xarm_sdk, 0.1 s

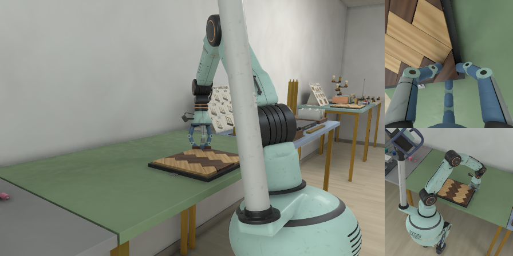R 368 -264 832, -11 13 -98, 70 -69 -17, 30, tips 0 -23 146, 20 12 146, -20 11 146. Base. Camera -373 793 1130, 59 -79 -17, -80 -60 2
arm.set_servo_cartesian([368.2, -263.7, 831.5, -170.0, -0.8, 45.2])
arm.set_gripper_position(181)
arm.move_thumb(0.0, -23.1, 146.3)
arm.move_index(20.0, 11.7, 146.3)
arm.move_middle(-20.1, 11.5, 146.3)
base.move(0.0, 0.0, 0.0)

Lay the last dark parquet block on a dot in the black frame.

arm.set_servo_cartesian([368.8, -263.9, 831.0, -169.1, -1.0, 45.2])
arm.set_gripper_position(91)
arm.move_thumb(0.0, -19.1, 144.8)
arm.move_index(15.0, 7.7, 144.3)
arm.move_middle(-15.6, 7.5, 144.3)
base.move(0.0, -0.1, 0.0)
